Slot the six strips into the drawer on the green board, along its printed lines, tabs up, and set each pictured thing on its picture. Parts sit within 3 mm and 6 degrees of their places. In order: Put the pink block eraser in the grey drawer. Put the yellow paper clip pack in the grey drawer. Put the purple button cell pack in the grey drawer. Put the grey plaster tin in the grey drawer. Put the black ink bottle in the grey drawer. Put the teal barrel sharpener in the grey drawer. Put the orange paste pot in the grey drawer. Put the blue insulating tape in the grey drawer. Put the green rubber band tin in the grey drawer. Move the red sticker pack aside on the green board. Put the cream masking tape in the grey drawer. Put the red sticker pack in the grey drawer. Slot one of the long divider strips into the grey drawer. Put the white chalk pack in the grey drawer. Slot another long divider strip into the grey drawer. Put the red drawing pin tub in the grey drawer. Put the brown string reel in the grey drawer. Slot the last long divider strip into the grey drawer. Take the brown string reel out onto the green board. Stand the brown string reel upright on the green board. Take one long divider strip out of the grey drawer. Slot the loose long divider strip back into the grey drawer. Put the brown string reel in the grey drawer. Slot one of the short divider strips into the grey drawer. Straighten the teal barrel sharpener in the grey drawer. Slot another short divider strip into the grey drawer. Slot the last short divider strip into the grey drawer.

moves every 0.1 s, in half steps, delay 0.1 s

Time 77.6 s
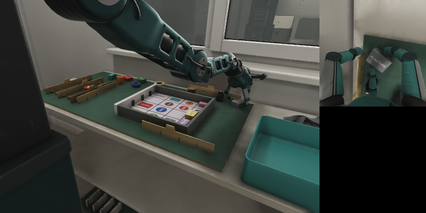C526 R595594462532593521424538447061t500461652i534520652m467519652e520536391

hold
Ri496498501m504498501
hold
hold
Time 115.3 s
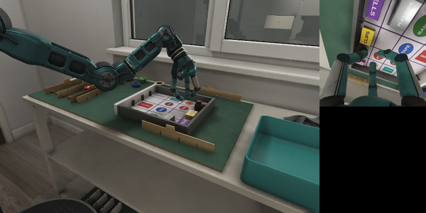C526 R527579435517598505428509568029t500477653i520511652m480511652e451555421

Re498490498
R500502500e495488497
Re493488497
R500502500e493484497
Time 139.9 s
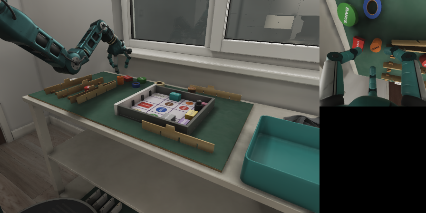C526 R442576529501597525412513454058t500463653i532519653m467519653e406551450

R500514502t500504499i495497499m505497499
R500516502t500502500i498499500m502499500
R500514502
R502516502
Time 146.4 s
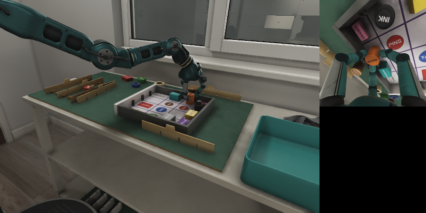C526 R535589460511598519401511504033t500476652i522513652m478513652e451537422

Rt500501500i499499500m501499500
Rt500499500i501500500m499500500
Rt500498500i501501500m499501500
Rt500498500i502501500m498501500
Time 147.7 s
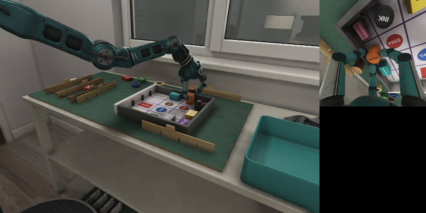C526 R535584460512598519401511504043t500470652i526515653m474515652e452536422

R472448541496494503500
R454468568494490503500
R438492584495488505500
R429504592495488505500
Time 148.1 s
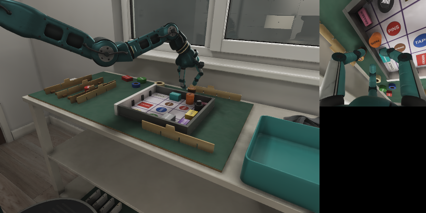C526 R526576472508598516400509498043t500470652i526515653m474515652e449535429

R425506590493488505500
R420508589493488505500
R420508585493486505500
R415508580493486505500
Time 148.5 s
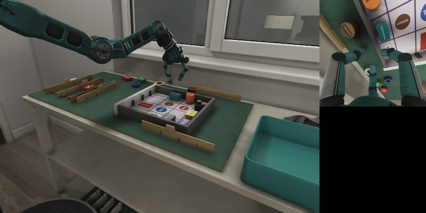C526 R512577488505599512401506490043t500470652i526515653m474515652e441535439

R413506578492486503500
R408504574494488503500
R407504571494488503500
R405504567492486503500
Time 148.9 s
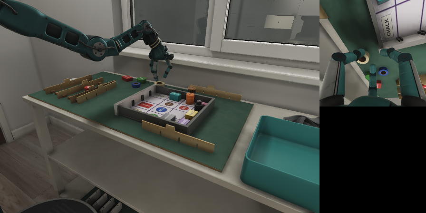C526 R494579504502600508402503481043t500470652i526515653m474515652e432535448

R402504563490486501500
R401506557492488501500
R406508550494488501500
R430510535494492501500
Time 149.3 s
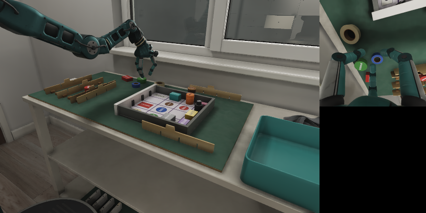C526 R474580516500600502404501472043t500470652i526515653m474515652e422536455

R461508520496494501500
R485506508
hold
hold
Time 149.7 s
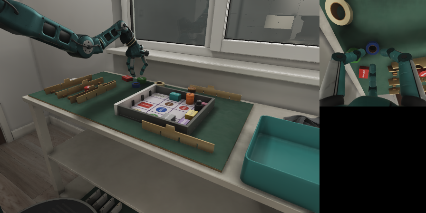C526 R466581520500600500405500468043t500470652i526515653m474515652e419535457

hold
R500502500t500494500i505503500m495503500
R500504500t500492500i507504500m493504500
R500510500t500493500
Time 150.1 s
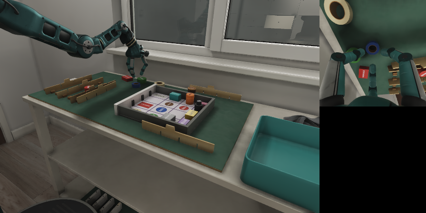C526 R466582520500600500405500468052t500465652i530517653m470517652e419535457

R500514500
R500516500
R500516500
R500516500
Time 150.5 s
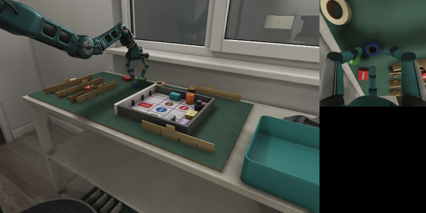C526 R466585520500600500405500468059t500462652i533519653m467519652e419536456

R500518500
R500530500
R500542500
R500542500
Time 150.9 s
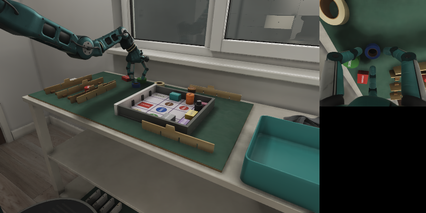C526 R466591520500600500405500468059t500462652i533519653m467519652e419537456

R500534500
R500522500
R500514500
hold
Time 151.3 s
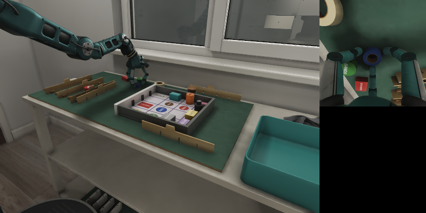C526 R466596520500600500405500468059t500462652i533519653m467519652e419537456

hold
hold
Rt500505500i495497500m504497500
Rt500511500i490494500m509495500
Rt500508500i493496500m507496500
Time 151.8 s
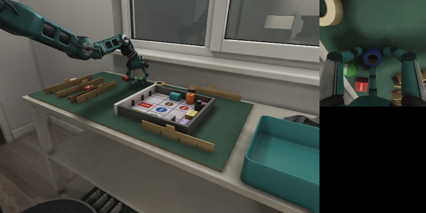C526 R466596520500600500405500468054t500465652i531518653m469518652e419537456

Rt500503499i495497498m505497499
Rt500505498i493496497m507496497
hold
R500498500m507496498
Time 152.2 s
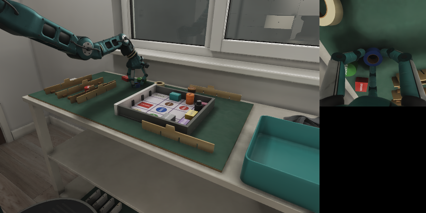C526 R466596520500600500405500468042t500471652i525514652m474515652e419537456

R500492500
R500478500500502500500
R500460500
R504440497500502500500
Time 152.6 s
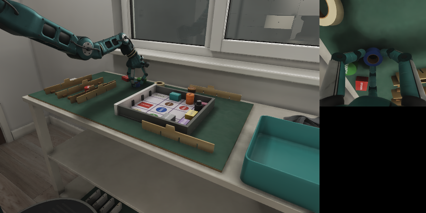C526 R466593520500600500405500469042t500471652i525514652m474515652e419537456

R509422491500504500500
R526428470500512500500
R548454440500526502500
R564482416498534502500
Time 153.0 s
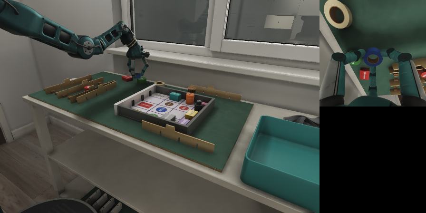C526 R470580516500600500403500475042t500471652i525514652m474515652e422537454

R569494405498538500500
R564500403498538500500
R558502402500540500500
R554500401500540500500
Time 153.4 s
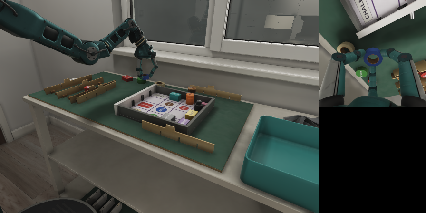C526 R483578497499600500400499501042t500471652i525514652m474515652e428542446

R551500397498540500500
R547500396498540500500
R543500394498540500500
R536500391498540500500
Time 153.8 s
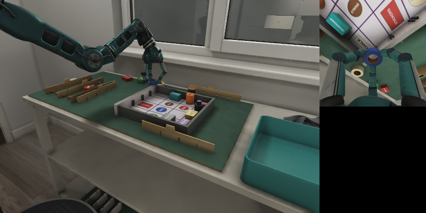C526 R494578476500600501405499530042t500471652i525514652m474515652e434546437

R532500390498540500500
R526502391498540500500
R521508396498540500500
R514512415498534500500
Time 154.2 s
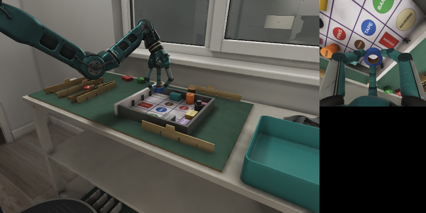C526 R501579451500600500419499559042t500471652i525514652m474515652e437550427

R506516446498522500500
R504512475
R501506492500502500500
hold
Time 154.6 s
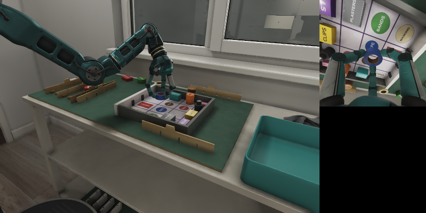C526 R502581443500600500425500566042t500471652i525514652m475515652e438552424

hold
Ri494495498
R500506500i494495498
R502514500500500498500i494495499
R502530498i495495498
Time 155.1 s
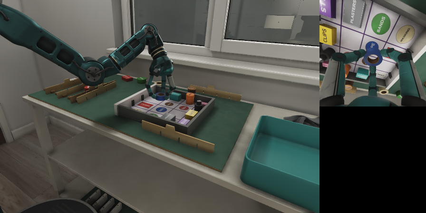C526 R502582443500600500425500566042t500471652i525514652m474515652e437552423

R504542497500500498500i494495498
R502548500i494495498
R502544500i495495498
R500534500i495495498
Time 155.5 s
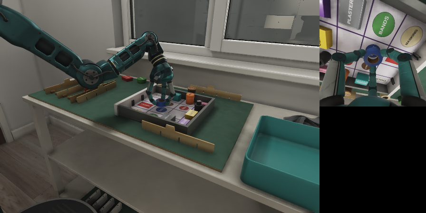C526 R502591443500600500425500566042t500471652i525514652m474515652e435555422

R500520500i495495498m506496498
R500510500i495495498m506496498
R500504500i495495498m506496498
Ri495495498m506496498
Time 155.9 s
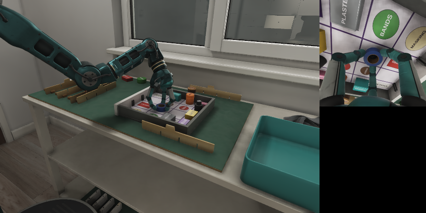C526 R502594443501600500425500566042t500471652i525514652m474515652e435555422

Ri495495498m506496498
Ri495495498m506496498
Rt500502500i497497499m503498499
Rt500500501i500500501m501500500
Rt500499500i501501500m499500500
Rt500498500i502501500m499501500
Rt500498499m498501500
Rt500497500i502501500m497501500
Rt500498500i502501500
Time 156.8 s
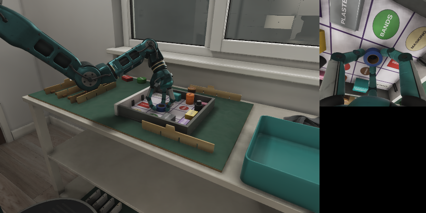C526 R502595443501600500425500566048t500467652i528516653m471516652e435555422

Rt500498500i503502500
hold
Rt500499500
R500496500m499500500
R500492500
R500478500
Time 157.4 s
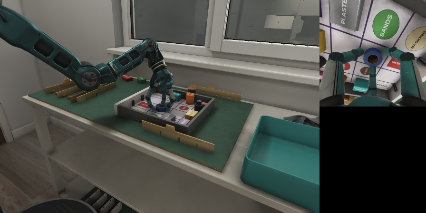C526 R502594443501600500425501566052t500466652i530517653m470517652e435555422

R500458500
R498440512502496498500
R497432533502488498500
R491444564502478498500
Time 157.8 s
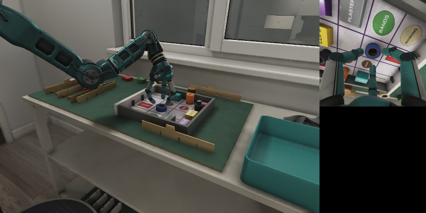C526 R502583446502600501423501564052t500466652i530517653m470517652e436553424

R488470593503468495500
R480490610505460495500
R473496615505458495500
R469496614507460495500
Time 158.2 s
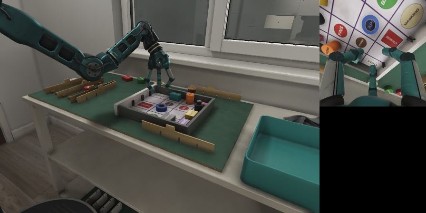C526 R498579467504600504409502542052t500466652i530517653m470517652e434549433

R464498613507462495500
R460498609507462495500
R454498608507460495500
R449498607507462495500
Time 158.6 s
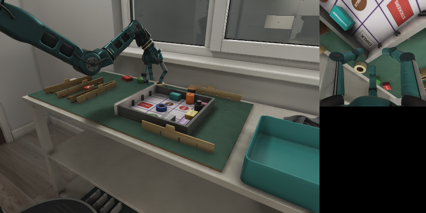C526 R490579489506599510401504516052t500466652i530517653m470517652e429547441

R445498603507462495500
R440498602507462495500
R436498599507464495500
R433502593507466495500
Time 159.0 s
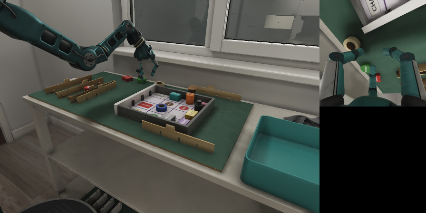C526 R478578511506599516401507489052t500466652i530517653m470517652e422544448

R432506587507466495500
R444512571506472497500
R462514546504482497500
R483512521502492500500
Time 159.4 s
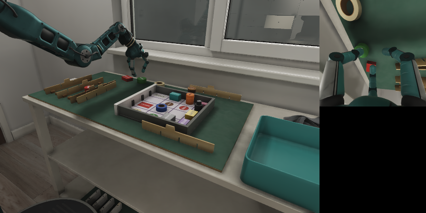C526 R466580525505598520405511471052t500466652i530517653m470517652e417543452

hold
hold
R500500500
hold
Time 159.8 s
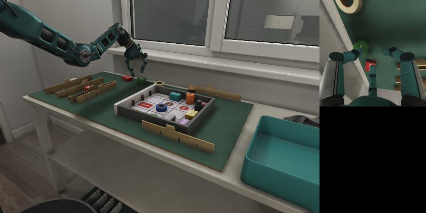C526 R465581526504598520405510470052t500466652i530517653m470517652e417543452

R500500500
R500498500e500510500
Re502516502
Re503522504
Re503522506
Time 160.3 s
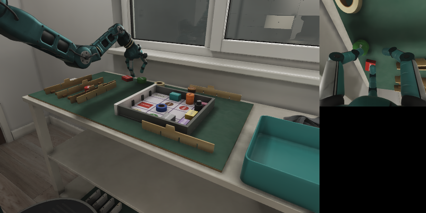C526 R465581526504598520405511470052t500466652i530517653m470517652e417546453

R500498500e503524508
Re505524507
Re505526507
Re505524507
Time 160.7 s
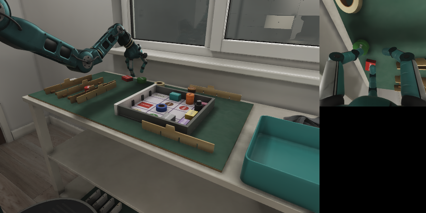C526 R465581526504598520405511470052t500466652i530517653m470517652e418551455

Re505522507
R500500500e503516506
Re503514504
hold
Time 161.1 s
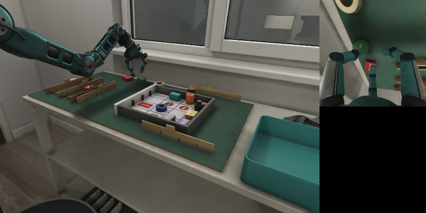C526 R465581526504598520405511470052t500466652i530517653m470517652e418555456

hold
hold
hold
R502504502t500497501i502501500m498501501
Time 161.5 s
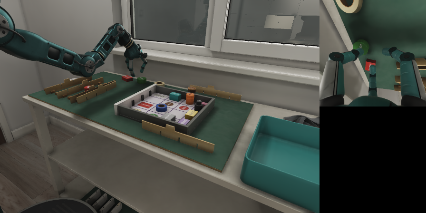C526 R465581526504598520405511470053t500466652i530517653m470517652e419555456

R505508505t500492501i506504500m493504501
R508512511t500492500i507504500m493504500
R508514515
R511516517
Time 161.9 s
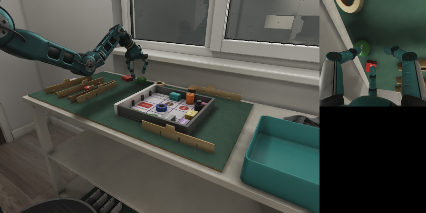C526 R467583528504598520405510470068t500458652i537521653m464521653e419553457

R511516517t500499500
R513516516
R513518518
R516524526
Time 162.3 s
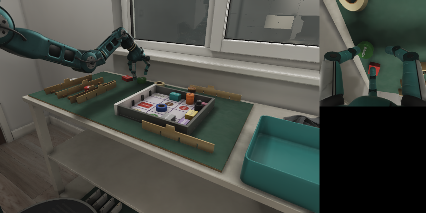C526 R470587532504598520405510470069t500457652i537522653m463521652e420550459

R519530530
R516534528
R513534522
R506524513
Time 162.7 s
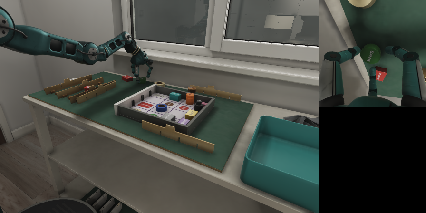C526 R472593537504598520405510470069t500457652i537522653m463521652e422541462

R503514506
hold
hold
hold
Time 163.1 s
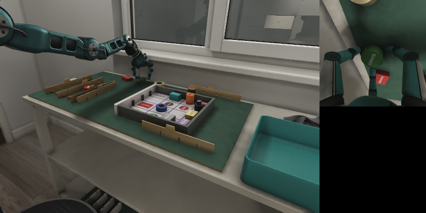C526 R473595538504598520405510470069t500457652i537522653m463521652e423539462

Rt500503500i497498500m502499500
Rt500508500i493496500m507496500
Rt500503500i498499500m502499500
Rt500504499i494496499m506496499
Rt500502500i498499500m502499500
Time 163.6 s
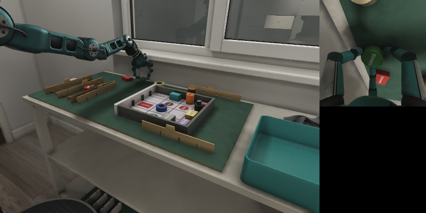C526 R473595538504598520405510470057t500463652i532518652m468519652e423539462

Rt500504500i496497500m504498500
Rt500499500i496498500m499500500
Rt500502499i497498499m504498499
Rt500505499i494497498m508496498
hold
Rt500506499i494497498
R500496500
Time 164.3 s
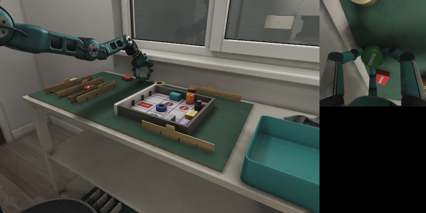C526 R473595538504598520405511470053t500464652i529517652m469518652e422539462

R498490498
R495478493
R490470485
R484464474
